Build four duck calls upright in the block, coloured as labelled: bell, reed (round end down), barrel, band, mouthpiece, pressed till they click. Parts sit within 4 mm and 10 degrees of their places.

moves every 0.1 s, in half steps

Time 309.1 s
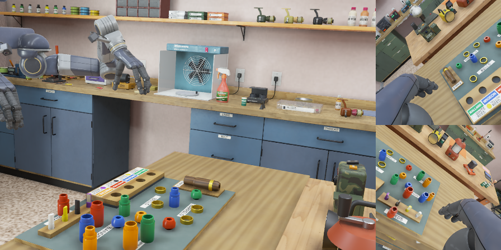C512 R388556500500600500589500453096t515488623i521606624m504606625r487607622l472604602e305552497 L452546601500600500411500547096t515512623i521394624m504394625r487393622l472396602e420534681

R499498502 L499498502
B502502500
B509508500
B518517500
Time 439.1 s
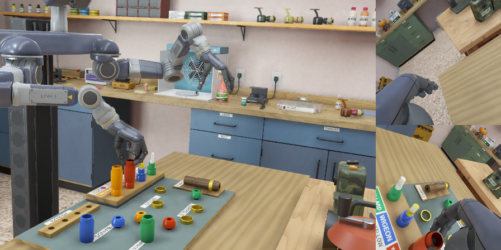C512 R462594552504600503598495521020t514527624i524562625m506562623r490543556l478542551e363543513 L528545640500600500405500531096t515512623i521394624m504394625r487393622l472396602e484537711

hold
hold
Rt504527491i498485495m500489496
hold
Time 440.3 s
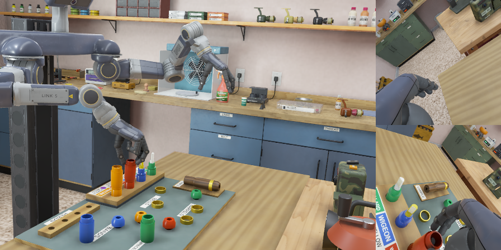C512 R462594552504600503598495521028t514524624i525566626m507567625r490543556l478542551e363543513 L529546640499600500405499531096t515512623i521394624m504394625r487393622l472396602e484537711

Ri499508500m500506501r500497504l500499503
Rt501497501i499505500r500498507l500499503
Rt501500501r500500504l501499505
Rr500500503
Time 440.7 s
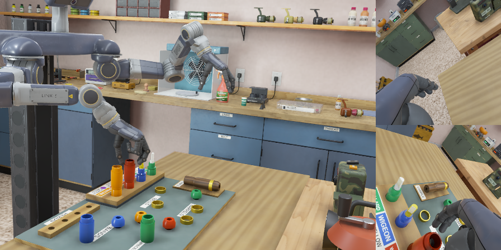C512 R462594552504600503598495521038t515520625i524573626m507573625r490541562l478540556e363543513 L529546640499600500405499531096t515512623i521394624m504394625r487393622l472396602e484537711

R499496502t500499500i500502500m500503500r500500502l500500503
R499484502r500500502l500500502
R498468496500502500500r500500502l500500502e501478498
R494462477500506500500r500500502
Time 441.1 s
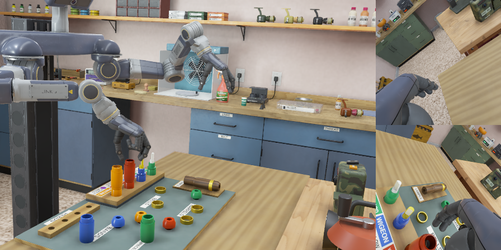C512 R462589551504600503598495520042t515518625i524575626m507575625r490541565l478540559e363540513 L529546640499600500405499531096t515512623i521394624m504394625r487393622l472396602e484537711

R490466454499510502500
R484480428499514502500l501499501
R480496406499516502500e463500504
R478508398501516503500e465510505
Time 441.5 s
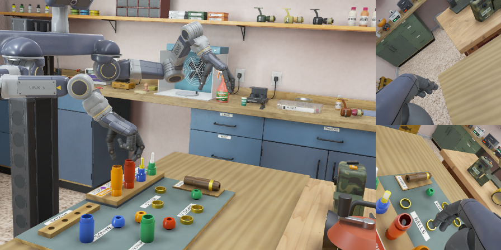C512 R459586534503600502600497509042t515518624i524575626m507575625r490541566l479539560e356539514 L529546640499600500405499531096t515512623i521394624m504394625r487393622l472396602e484537711

R478516398499514502500e472512505
R479520400499514502500
R480520402499514502500
R481520400499516502500e491516503
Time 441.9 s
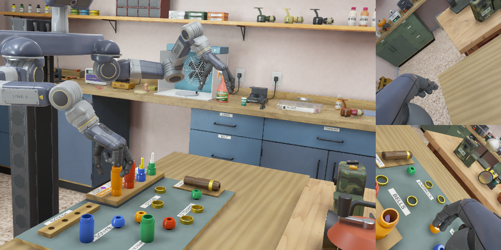C512 R455591511502600502600498498042t515518624i524575626m507575625r490541566l479539560e350542515 L529546640499600500405499531096t515512623i521394624m504394625r487393622l472396602e484537711

R479522400499516502500e496512502
R479520400499516502500e502512501
R480520402497514501500e507514500
R482522403497514501500e513512499
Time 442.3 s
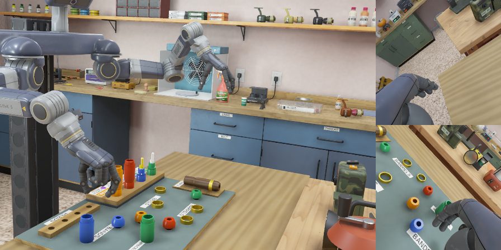C512 R451595492501600501599499488042t515518624i524575626m507575625r490541566l479539560e350545515 L529546639499600500405499531096t515512623i521394624m504394625r487393622l472396602e484536711

R482524410499514502500
R486524435498512503500
R490522462497510501500
R496510485497506501500
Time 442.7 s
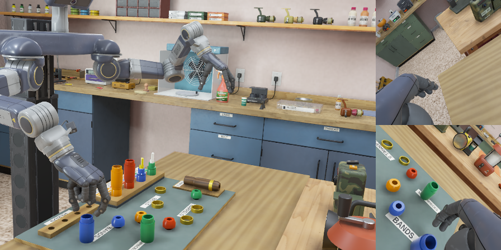C512 R448601476500600501598500479042t515518624i524575626m507575625r490541566l479539560e353548515 L529546639499600500405499531096t515512623i521394624m504394625r487393622l472396602e484537711

R497502498
hold
hold
L499500502
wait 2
R501496503
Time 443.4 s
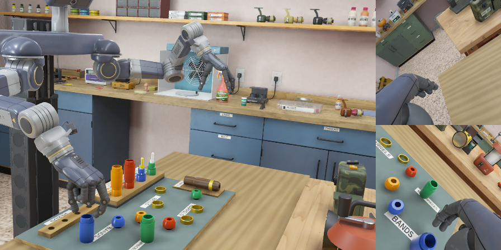C512 R448601476500600500598500478042t515518624i524575626m507575625r490541566l479539560e353548515 L529546639499600500405499531096t515512623i521394624m504394625r487393622l472396602e484537711

hold
hold
hold
R499508502
R498518503t500505500i500494500m500495500
